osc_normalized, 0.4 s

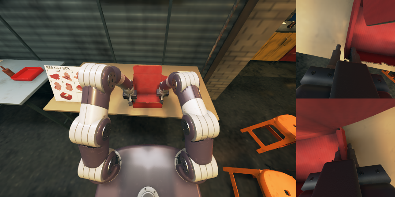R 575 -115 29, 34 0 -94, -1 -100 0, 13. L 494 126 82, 21 0 -98, 0 -100 0, 29. Base. Head 0 51. Camera 18 0 706, 62 0 -78, 0 -100 0

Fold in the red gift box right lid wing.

[0.000, 0.000, 0.000, 0.000, 0.000, 0.000, 0.32, 0.004, 0.000, 0.001, 0.001, -0.010, 0.000, 1.00, 0.000, 0.000, 0.000, 0.000, 0.000]
